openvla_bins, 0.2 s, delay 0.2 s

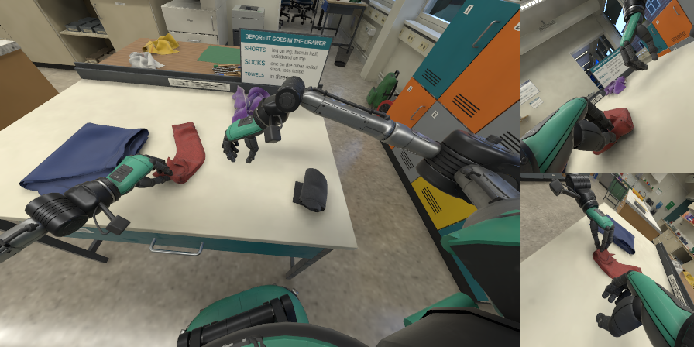R -55 -44 495, -5 62 78, -98 -18 8, 28, tips 15 25 124, 21 68 126, 4 68 126, -13 69 122, -27 70 109. L -269 4 500, 19 12 97, -37 93 -4, 0, tips 15 -38 126, 20 -54 126, 4 -51 128, -13 -47 121, -28 -49 109. Base. Head -17 41. Camera 1226, 6 -61 -79

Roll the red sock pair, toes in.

128 128 128 128 128 128 73 128 128 128 128 128 128 128 128 128 128 128 128 128 128 128 128 132 121 112 120 130 0 128 128 128 128 128 128 128 128 128 128 128 128 128 128 128 128 128 128 128 128
